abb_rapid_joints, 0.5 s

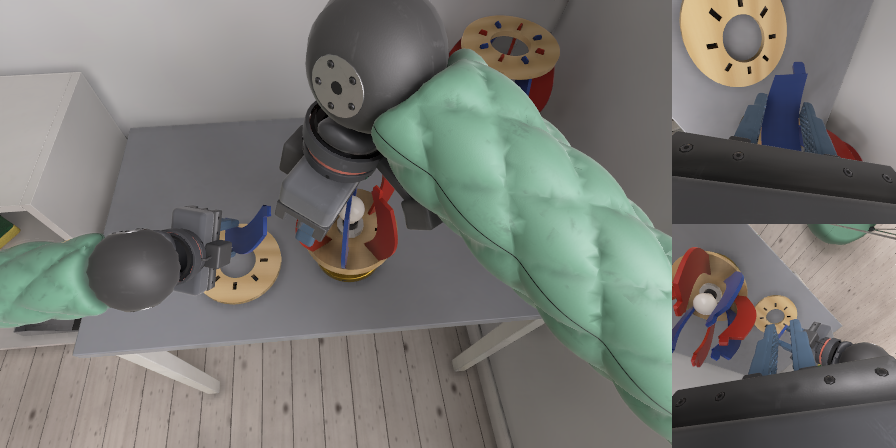R joints 56 19 -68 112 72 -99 -11, 584 129 340, -15 19 -97, -99 -11 13, 15. L joints 1 48 -35 130 2 -80 -17, 571 295 161, 61 16 -78, 72 30 63, 39. Torso joints 887. Base. Camera 425 -6 697, 42 28 -86, 55 -84 0
T_ROB_R: MoveAbsJ [55.9,18.6,-68.0,112.5,71.9,-99.2,-10.5], vmax, fine, tool0;
T_ROB_R: g_MoveTo 15.4;
T_ROB_L: MoveAbsJ [0.6,48.4,-34.9,130.2,2.5,-79.9,-16.7], vmax, fine, tool0;
T_ROB_L: g_MoveTo 38.9;
Set_torso [887.0];
Set_base [0.0,0.0,0.0];

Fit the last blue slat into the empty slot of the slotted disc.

T_ROB_R: MoveAbsJ [50.9,20.0,-66.1,114.1,68.6,-96.4,5.4], vmax, fine, tool0;
T_ROB_L: MoveAbsJ [-4.9,34.5,-35.5,132.3,-9.5,-84.3,-0.9], vmax, fine, tool0;
T_ROB_L: g_MoveTo 32.9;
